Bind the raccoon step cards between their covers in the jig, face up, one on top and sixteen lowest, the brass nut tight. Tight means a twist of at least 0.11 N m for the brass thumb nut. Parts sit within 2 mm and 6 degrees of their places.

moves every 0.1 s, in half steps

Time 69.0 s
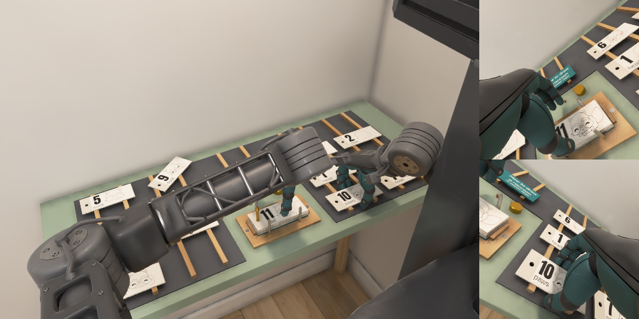C539 R554655409498600502459497591048t515515625i524578625m507578625r490540564e637639338 L510643397497600501541502409057t514490624i523418625m506419626r490460564e442604326

R500498500m500499500 L428474549500476500500
R500486500t500502500 L412490560501468498500i500499500
R497468501 L407500563501462498500
R486454498m500498500 L406504565503460499500
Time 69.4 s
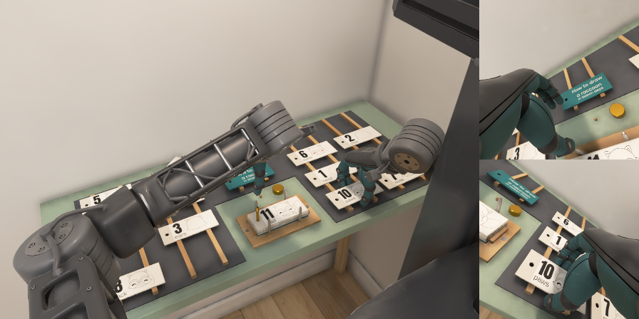C539 R554652409498600503459497591048t515515625i524578625m507578625r490541564e636639339 L493640408498600501559502419058t514490624i524417625m506417626r490460566e440601327

R471446493 L406508565502460501500
R447442483 L404510564502460501500e513486512
R427446477m500499500 L405512562502460501500
R410458472 L407510563503460499500
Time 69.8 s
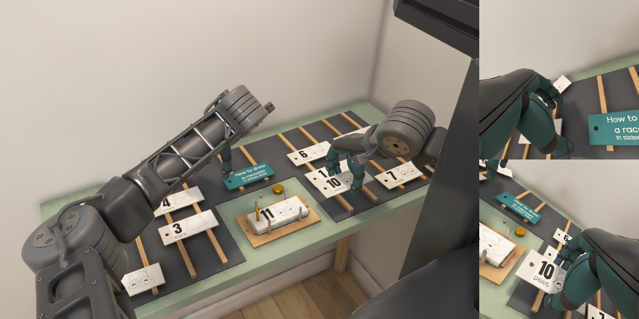C539 R545641406498600502459497591048t515515625i524578625m507578625r490541563e627638346 L474642421498600500579502439058t514490624i524417625m506417626r490460566e443599329

R401472469 L407510563503462499500
R395486467 L409512562502466501500
R395496467 L414514559502474501500
R403504469 L436520545502484501500
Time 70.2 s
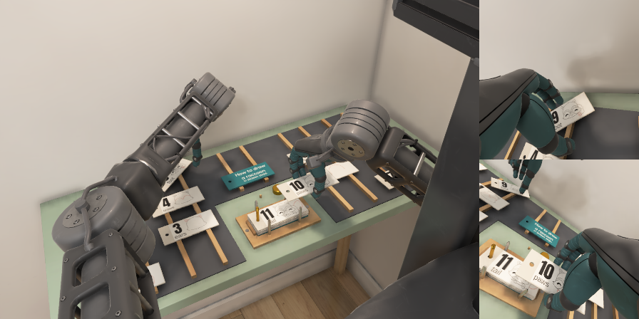C539 R524637399498600502460497591048t515515625i524578625m507578625r490541563e609639352 L456644433499600500591501460058t514490624i524417625m506417626r490460566e453596335

R416508474 L460524527
R443516482 L484518512
R468520488
R489516496
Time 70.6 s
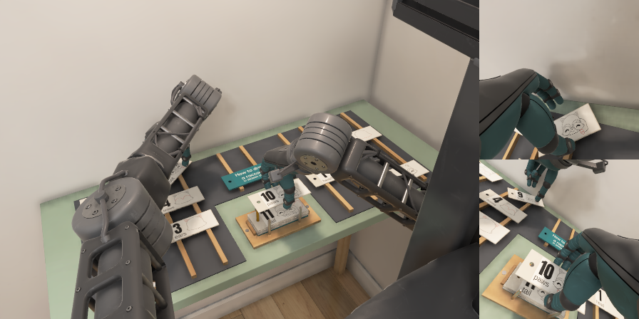C539 R512639396498600502460497591048t515515625i524578625m507578625r490541563e598639352 L450648437499600501593501462058t514490624i524417625m506417626r490460566e457595336

hold
hold
hold
R501504498499500497500
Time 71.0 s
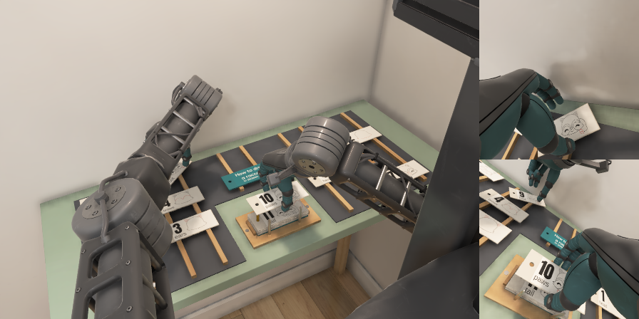C539 R511641395498600502460497591048t515515625i524578625m507578625r490541563e598640351 L451648437499600501593501462058t514490624i524417625m506417626r490460566e457596336

R501508498
R499510497
R500510500501500498500
hold
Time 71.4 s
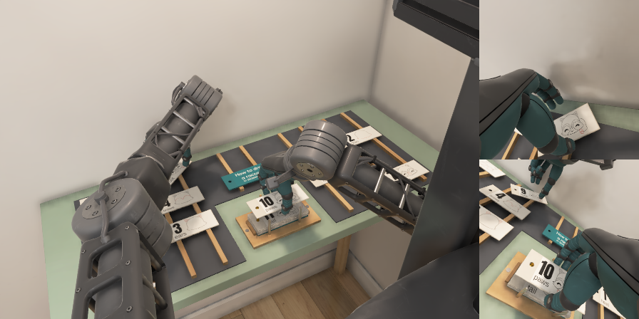C539 R511643395499600502459498591048t515515625i524578625m507578625r490541563e598640351 L451648437499600501592501462058t514490624i524417625m506417626r490460566e457596336

hold
hold
R500508500 L499520502
R502518501 L499538502499502502500
R503530499 L502542501
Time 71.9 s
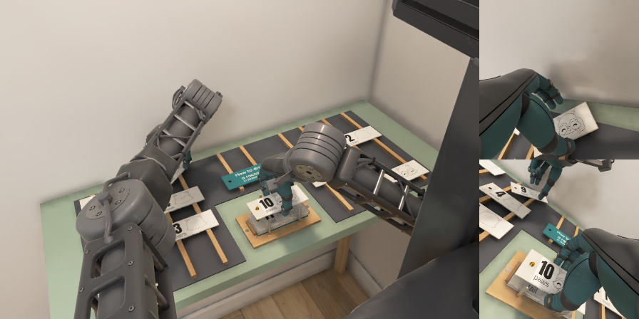C539 R511644395499600502459498591048t515515625i524578625m507578625r490541563e599640351 L450651437499600501592502462058t514490624i524417625m506417626r490460566e458597336

R501536498 L502532501
R500534500 L498518499
R500526500e512502495
R500514500 L500500500
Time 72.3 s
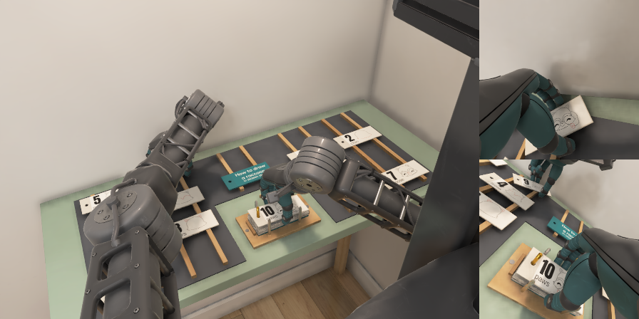C539 R511651395500600502459498591048t515515625i524578626m507578625r490541563e601642349 L450656437498600501592502461058t514490624i524417625m506417626r490460566e460598336

hold
hold
hold
R500498500t500501500 Lt501489500i500511500m500511499
R500494500t500499500i500499500m500499500 Lt501495500i500502500m500502499
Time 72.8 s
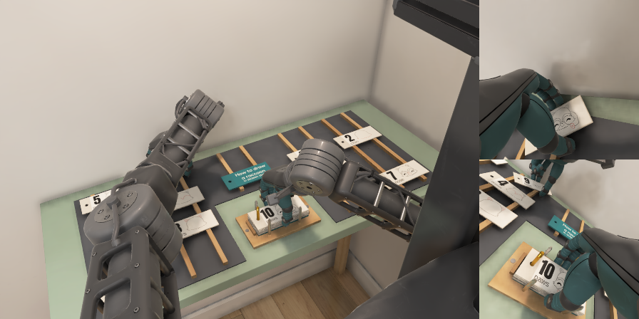C539 R511651395499600502459498591048t515515625i524578625m507578625r490541563e602642349 L451656437498600501592502461058t514490624i524417625m506417626r490460566e460598336

R500478500t500498500i500502500m500502500 Lt500496500i500504500m500504500
R501460503t500496500i500505500m500505500
R513446506t500494500i500507500m500507500r500500501 Lt500497500i500503500m500503500r500500499
R532444512t500496500 Lr500500498
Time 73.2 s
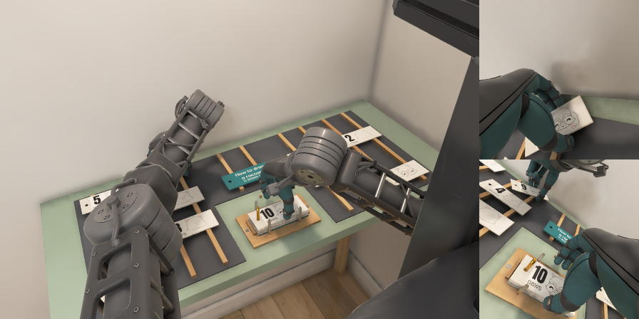C539 R512645395499600502459498591056t515511625i524582626m507582625r490541564e600640351 L450656437498600501592502461048t515485624i524422625m506422626r490460565e460598336

R566458523r500499502 Lr500500497
R595478532 Lt500496500i500502500
R613498535499500502500 Lm500502500r500499498
R614506538
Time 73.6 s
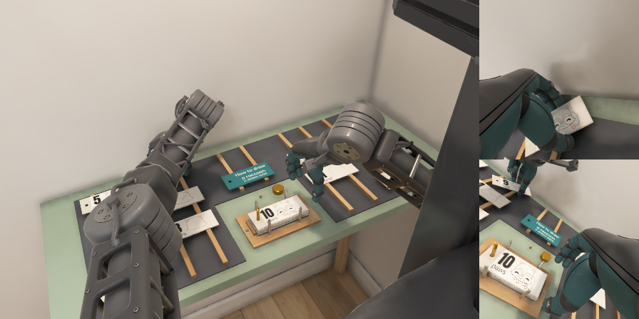C539 R529639401499600502459498591060t515509625i524585626m507585625r490540565e613639351 L451656437498600501592502461047t515485624i524423625m506422625r490460562e460598336

R614512538
R608512536
R587512529
R560508521
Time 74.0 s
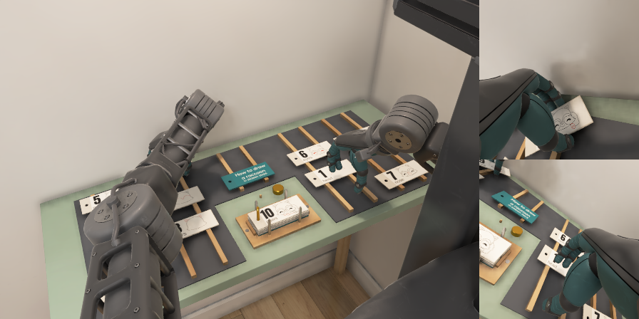C539 R550641408498600502459497591060t515509625i524585626m507585625r490540566e630637345 L451656437498600501592502461047t515485624i524423625m506422626r490459562e460598336

R530504511
R510502503
hold
hold
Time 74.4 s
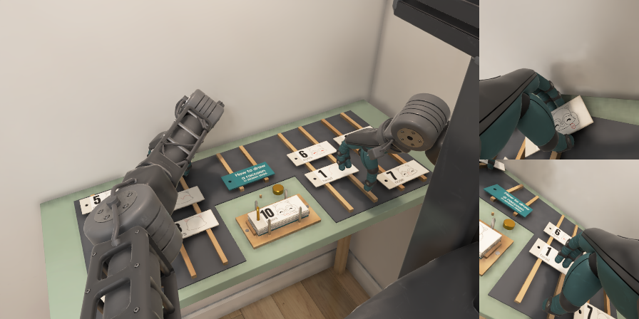C539 R554642410498600502459497591060t515509625i524585626m507585625r490540566e634637344 L451656437498600501592502461047t515485624i524423625m506422626r490459562e460598336

hold
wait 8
L500498500
L500484500
L504468499
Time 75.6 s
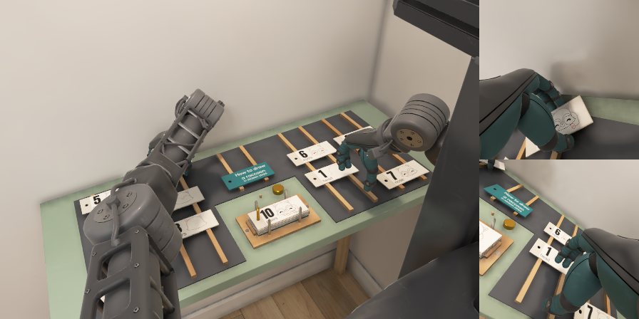C539 R554642410499600502459497591060t515509625i524585626m507585625r490540566e633637344 L451655437498600501592502461047t515485624i524423625m506422626r490459562e459598336

L518454489
L537452476500504500500e458492487
L561460460500514500500t501496500e446500479
L579470449500522500500e447508475
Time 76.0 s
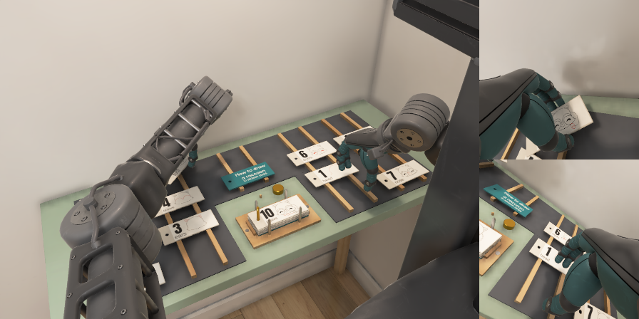C539 R554642410498600502459497591060t515509625i524585626m507585625r490540566e633637344 L458645433498600502591503458047t515485624i524423625m506422626r490459562e452597334

Re506494502 L592476441498530499500e455512475
L599476439498534499500e465510478
L599476439498536499500e474508483
L599480439498536499500e483508488
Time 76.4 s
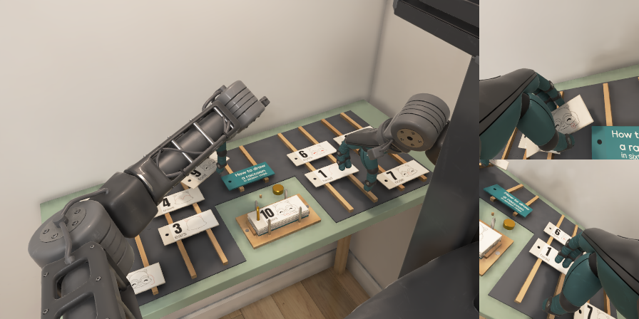C539 R554642410498600502459497591060t515509625i524585626m507585625r490540566e634636344 L477640421498600502579503439047t516485625i524423626m506422626r490459562e444599329

L599486437498536499500e490508493
L602492436498536499500e495508494
L601496437498534499500
L601498439498534499500
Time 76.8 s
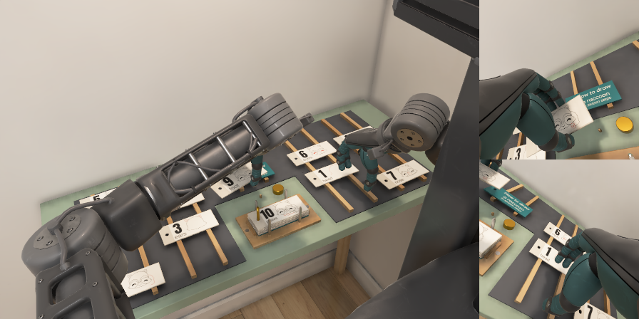C539 R554642410498600502459497591060t515509625i524585626m507585625r490540566e634636344 L497638408498600502561503421047t516485625i524423626m506422626r490459562e443601328

L593504443498526499500
L581508448500518500500
L558516464500510500500
L534520479e513508504
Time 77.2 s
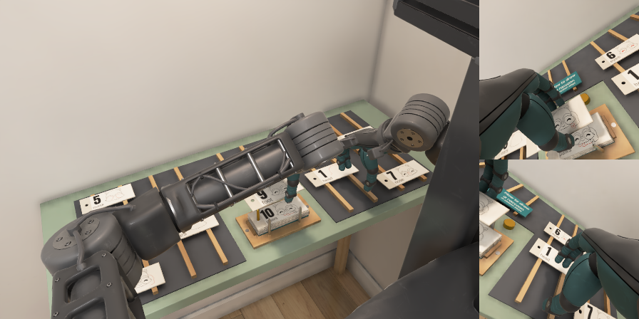C539 R554642409499600502459498591060t515509625i524585626m507585625r490540566e634636344 L513639398498600503549503413047t516485625i524423626m506422626r490459562e447604329

L515516492e506502502
hold
hold
hold
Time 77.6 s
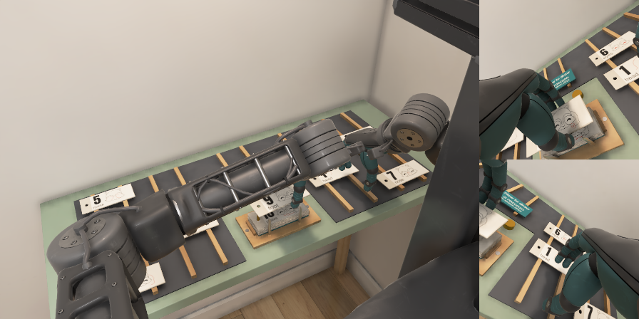C539 R554642410499600502459497591060t515509625i524585626m507585625r490540566e634636344 L515642397498600502549503413047t516485625i524423626m506422626r490459562e448604330

L499504502497502501500
L499508502495506503500
L500510500
L498510499
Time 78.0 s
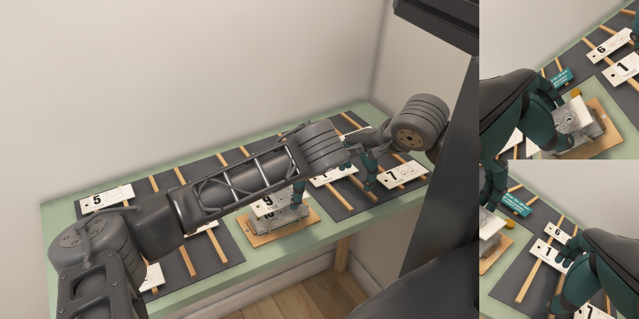C539 R554642410499600502459497591060t515509625i524585626m507585625r490540566e634636344 L515643397497600500547502412047t516485625i524423626m506422626r490459562e448604330

hold
L500504500
hold
hold
L500506500
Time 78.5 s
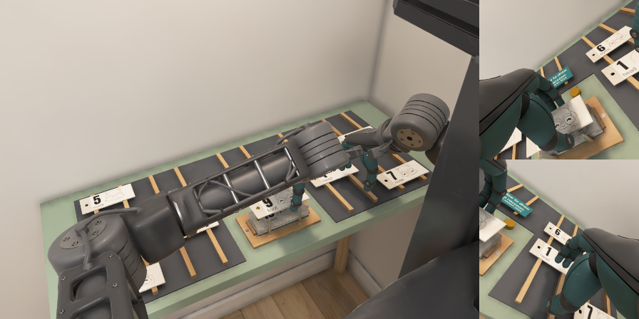C539 R554642410499600502459497591060t515509625i524585626m507585625r490540566e634636344 L515644397497600500547502412047t516485625i524423626m506422626r490459562e448605329

L498516499
L498528499
L498532499
L500530500
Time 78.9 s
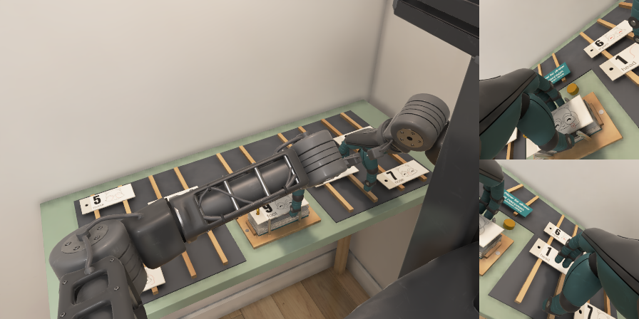C539 R554642410499600502459497591060t515509625i524585626m507585625r490540566e634636344 L515648397497600500547501412047t516485625i524423626m506422626r490459562e448607329

L500522500
L500514500t499497499m500503499
hold
L500502500
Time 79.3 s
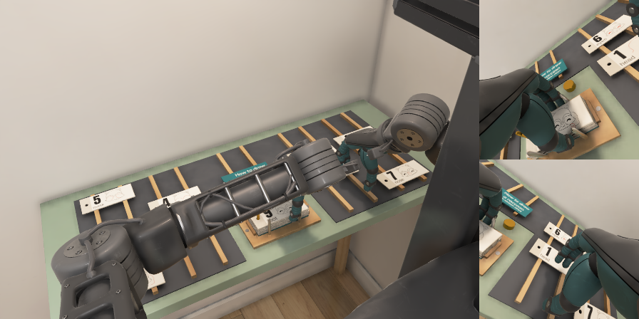C539 R554642410499600502459497591060t515509625i524585626m507585625r490540566e634636344 L515651397497600500547502412047t515485624i524423625m506423625r490459562e448608328

hold
hold
Re480520490
Re459538479
Re444546470
